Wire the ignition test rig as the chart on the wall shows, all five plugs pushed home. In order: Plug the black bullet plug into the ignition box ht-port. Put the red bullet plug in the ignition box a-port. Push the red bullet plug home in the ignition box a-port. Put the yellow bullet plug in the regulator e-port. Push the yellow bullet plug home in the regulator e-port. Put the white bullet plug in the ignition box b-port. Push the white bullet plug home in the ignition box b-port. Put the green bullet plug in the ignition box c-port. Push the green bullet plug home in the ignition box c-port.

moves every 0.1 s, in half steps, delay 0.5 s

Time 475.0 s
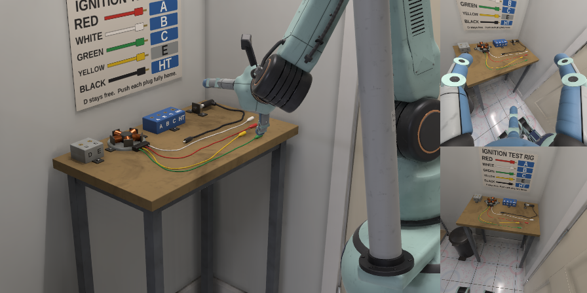C523 R511600549484536592597523508142t500418647i571541647m429541647e568516533

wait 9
R502502501500502500500t500501500i499500500m501500500
R511508506496510499500t500512500i490494500m510494500
R521514514492520499500
R535524521487536500500t500510499i491495499m509495499
R547532523485548501500t500507499i491495499m509495499
R548534519482556502500t500506500i490495500m510495500
R544534514482560504500t500505500i490494500m510494500
R538532507483560505500t500506500i489494500m511494500
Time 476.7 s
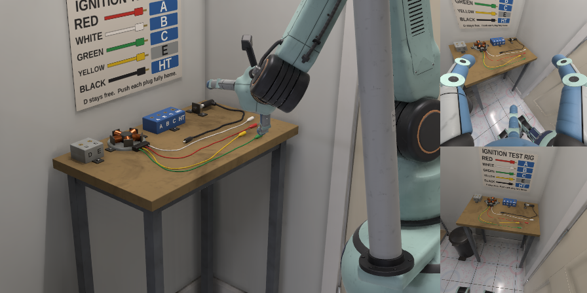C523 R514602551491539592597523499128t500428647i562536647m438536647e567516533

R531528503485562507500t500507500i490494500m510494500
R519526500485562507500t500508500i490494500m510494500
R509526499487560508500t500508500i490494496m510494496
R499524497488560510500t500509500i490494492m510494492
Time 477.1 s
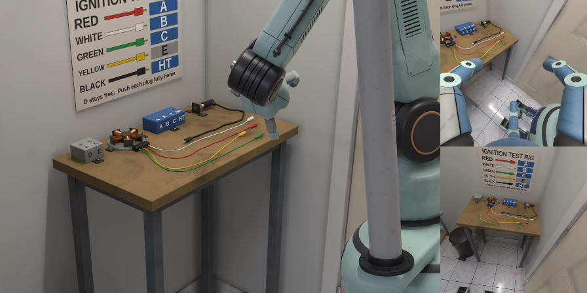C523 R524608555522549584590522463109t500435647i553531647m447531647e565517533

R492522499489562513500t500509500i488493487m512493487
R483520507492560512500t500510498i490494490m510494490
R475520510492560512500t500512493i490494494m510494494
R469520516491562514500t500512490i491495498m509495498
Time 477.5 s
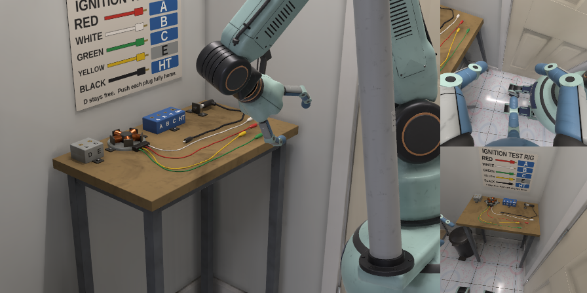C523 R531616554557561556557520420081t500445646i539523646m461523646e557519534

R464518523493562514500t500512488i495497499m505497499
R460516528495560515500t500510492i495497499m505497499
R456516535497560516500t500508496m503498500
R453512547497560516500t500506499i498499500
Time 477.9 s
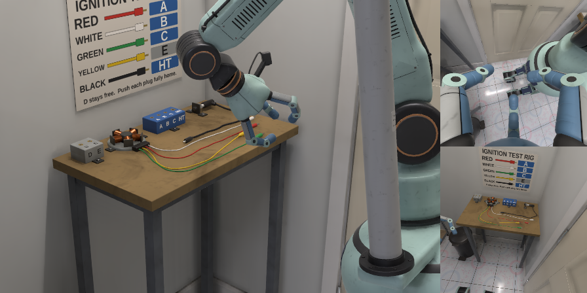C523 R527621554569570520512516402052t500458644i526515633m474515633e551522538

R455510556496562518500t500505500
R455508567498562518500t500505500
R459506574498560516500i499499499m502499499
R459504585498560518500t500504498i496497497m505497497
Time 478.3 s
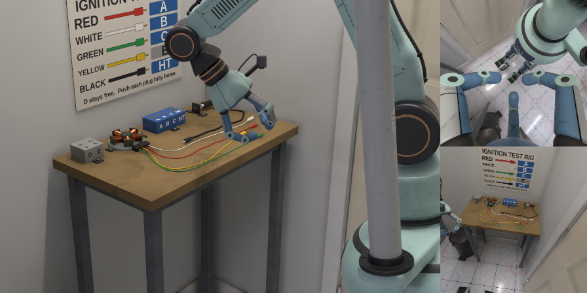C523 R520624558563577489470511405034t500471633i520511633m480511633e547524543

R465500594500560519500t500501500i499500500m499500500
R471494604500560519500i501501501m498501501
R479490612500560519500
R488488617501558520500
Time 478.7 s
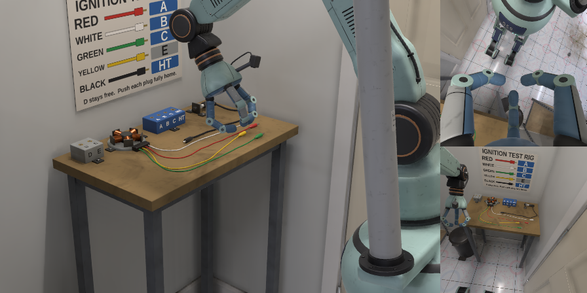C523 R509626571541583461429503430027t500477632i519511633m482510633e544528553

R496486619503556520500
R505482610502548518500
R510482597503542516500
R509488571502530511500
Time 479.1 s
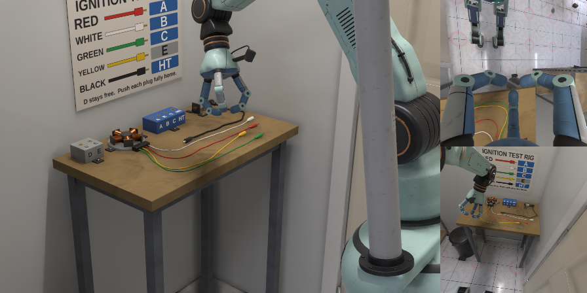C523 R500626592508585448405490469025t500479632i517510632m482510632e545533564

R508492543502518507500
R503496520501510503500
R501498504
hold
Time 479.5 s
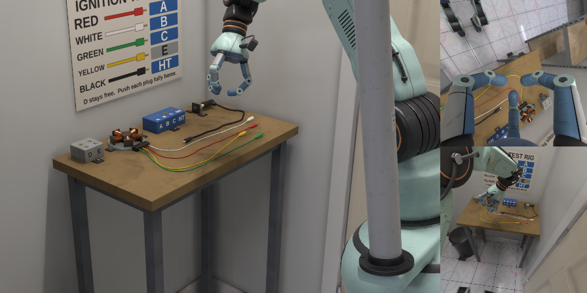C523 R499622618476585452403477508026t500479632i518511632m482510633e550536575

hold
B501500500
B508497500
B521492500
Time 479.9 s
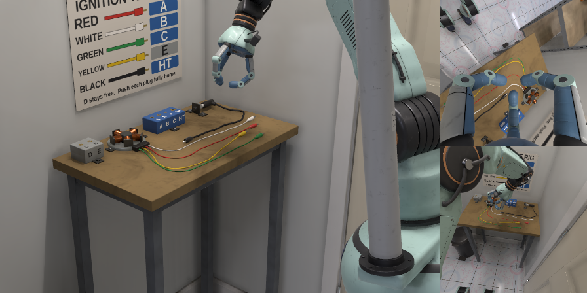C523 R500620626467584457406473520026t500479632i518511632m482510633e553538579

B534486501
B545482501
B551480501
B552479501
B546481501
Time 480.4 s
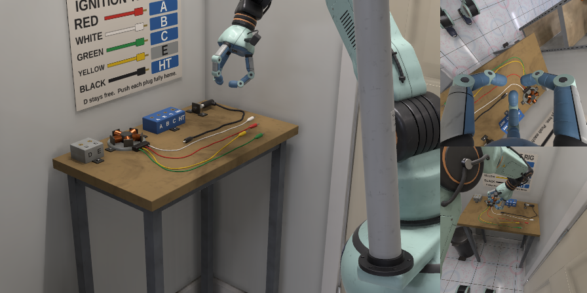C523 R499620628467584457406473520026t500479632i518511632m482510633e551538582

B538485501
B525490501
B512495501
hold
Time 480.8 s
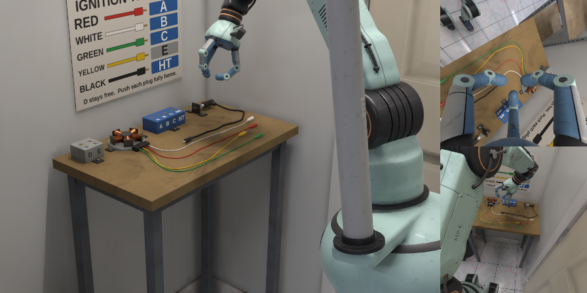C523 R488621647467584457406473519026t500479632i518511632m482510633e540538602

hold
hold
hold
R499502502
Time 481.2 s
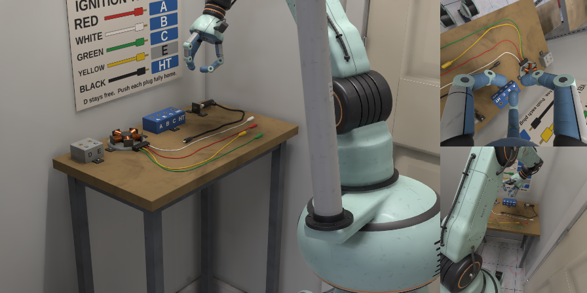C523 R480621662467584456406473519026t500479632i518511632m482510633e534538614

hold
hold
R500502500
R500510500e500510500
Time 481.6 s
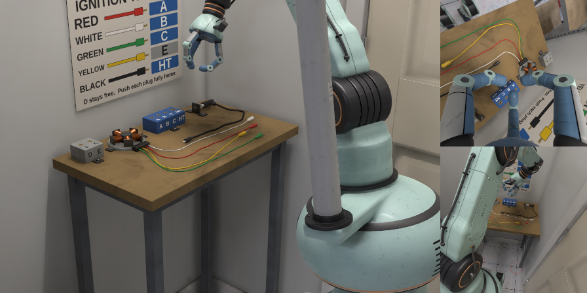C523 R480620661467584457406473519026t500479632i518511632m482510633e534538614

R500522500e500524500
R500534500e500536500
R500544500e497542501
R500554500e497544503
R500552500e497542503
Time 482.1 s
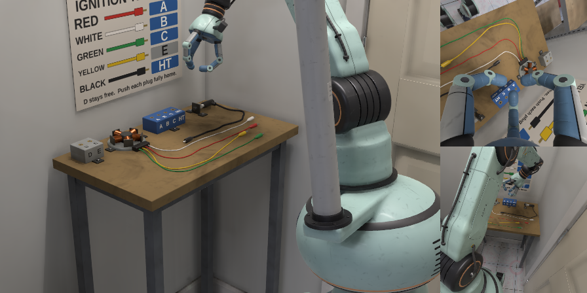C523 R480621661467584457406473519026t500479632i518511632m482510633e534539614

R499544502e497540501
R499542502e497542501
R500540500e498540499
R500540500e496540499
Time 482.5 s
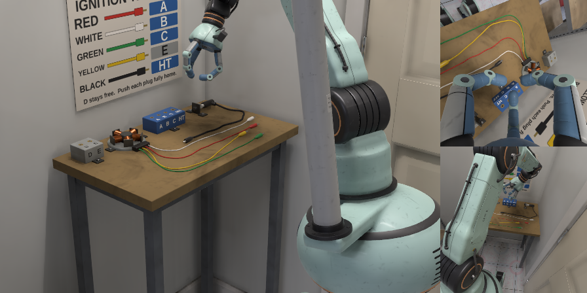C523 R480630661467584457406473519026t500479632i518511632m482510633e534548614

R497542501e496540501
R497540501e496540501
R500540500e496540501
R500538500e496538499
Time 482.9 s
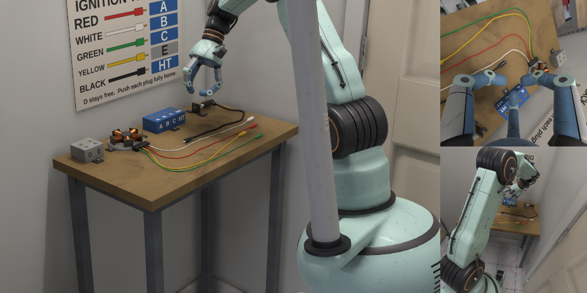C523 R480640661467584456406473519026t500479632i518511632m482510633e533557615

R500536500e496538499
R500536500e497538497
R503530499e497536497
R503518499e498526495
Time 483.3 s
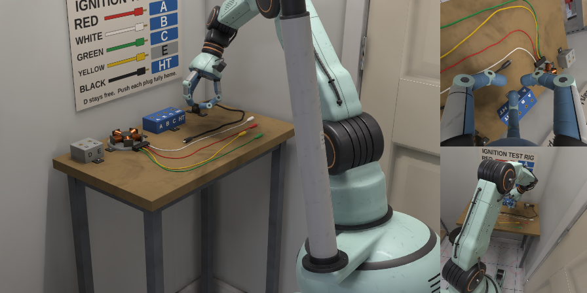C523 R480650661467584457406473519026t500479632i518511632m482510633e532566614

R501508498
hold
hold
hold
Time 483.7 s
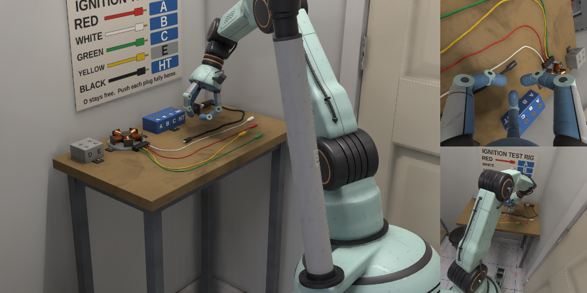C523 R480658661467584457406473519026t500479632i518511632m482510633e531574614

hold
R498508495
R494518487500498500500
R489530479
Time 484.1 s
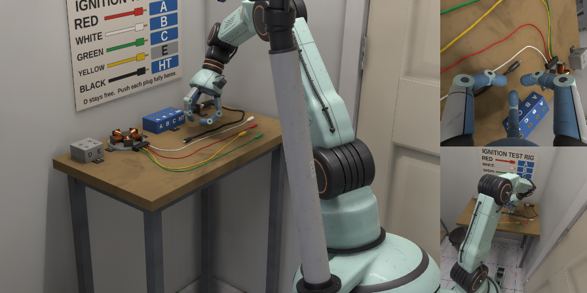C523 R480659661467584457406473519026t500479632i518511632m482510633e531575613

R487536476500496500500
R490538479
R495534485
R496526492
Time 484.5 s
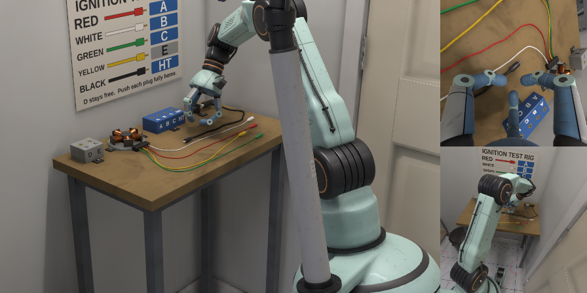C523 R480660660467584456406473519026t500479632i518511632m482510633e531575613

R499520497
hold
R497514501
Rt500497503
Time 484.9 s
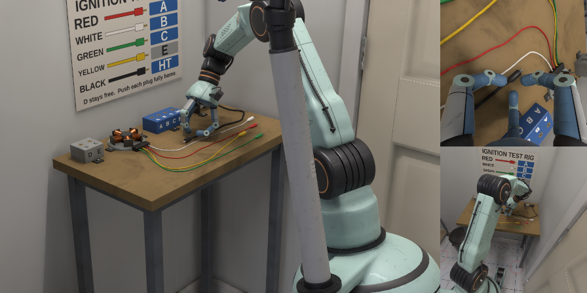C523 R478668656468584456405473517026t500479632i518511632m482510633e529576613

Rt500497504
hold
Rt500496504m498498501
Rt500496504
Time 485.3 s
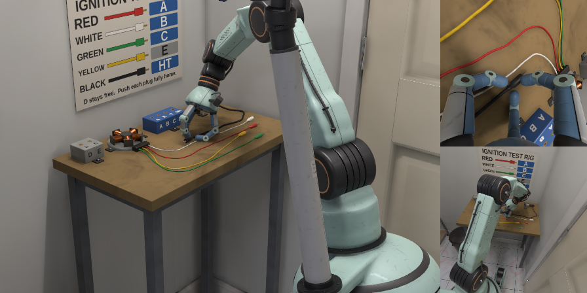C523 R478670655469584456405473517025t500481630i518511632m483511632e529576613

Rt500496504m497498501
Rt500502503i496498500m502496501
Rt500503502m503497501
R497512501i496497500
Rt500497501i496497500m504496500
Ri500499500m504496500
Rm504497500
R498510499i501500500m504497500
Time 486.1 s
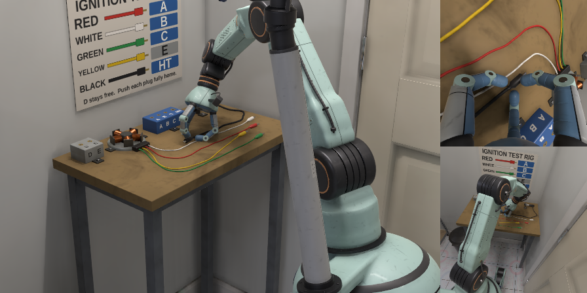C523 R478670655469584456405474517024t500481631i518510633m483511632e529576613

Rt500499502i499500500m501499499
Rt500501501i495498498m504497497
hold
Rt500501501
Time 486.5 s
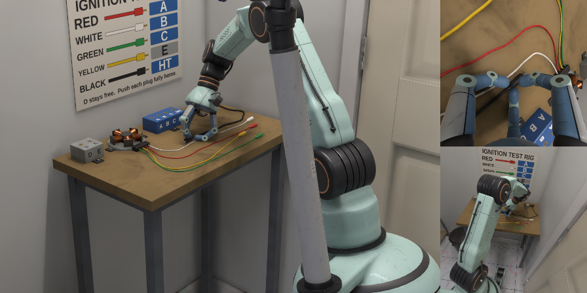C523 R478670655469584456405473517016t500483630i515509632m489507633e529576613

Ri495498498
Rt500501501m504498497
hold
hold
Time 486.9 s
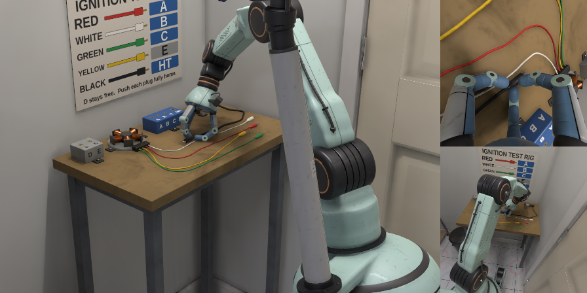C523 R478670655469584456405473517015t500483630i516508632m490506633e529576613

R501496503
R503480503
R504456508501500503500t500501500i497499500m503498498
R507440511504500508500m502498499
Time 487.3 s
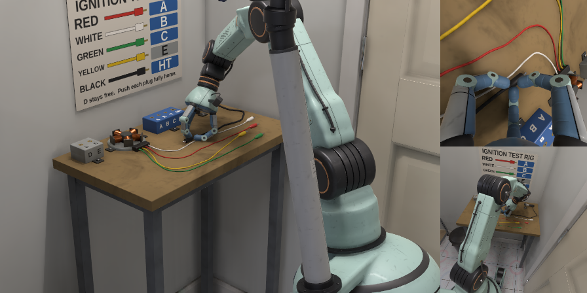C523 R478670655469584456405473517012t500484630i514507630m491506632e529576613

R505438517511502521500t500501500i499499501m501499500
R499442521520504533500t500502499i499499500m502498499
R496454522527504536500i498499499
R494466521533504533500t500503499m503498498
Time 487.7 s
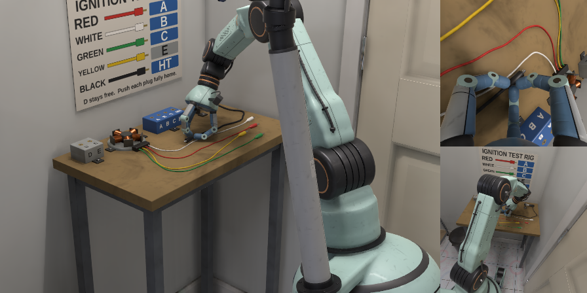C523 R478668656468584456405473517008t500485631i511506630m493505630e529576613

R492472521537504528500t500504499i497498499
R492474521541506521500m503497498
R492476521546506513500t500504498m504497498
R491478518547508504500t500504497i496498498
